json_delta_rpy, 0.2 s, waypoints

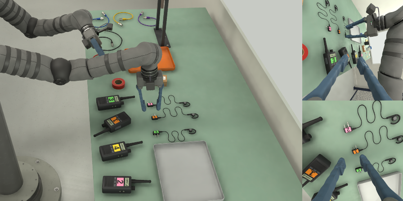R 701 -266 876, 8 -8 -99, 98 -15 9, 41. L 550 -82 967, 33 -87 -37, -31 -47 83, 26. Camera 403 -1320 1911, 20 71 -68, 97 -22 6

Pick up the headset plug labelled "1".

{"right": {"position": {"x": 20.7, "y": 14.1, "z": -17.0}, "rotation": {"roll": 1.1, "pitch": 1.8, "yaw": 9.5}}, "left": {"position": {"x": 11.0, "y": -2.1, "z": -9.2}, "rotation": {"roll": -10.1, "pitch": 11.1, "yaw": 5.0}}}
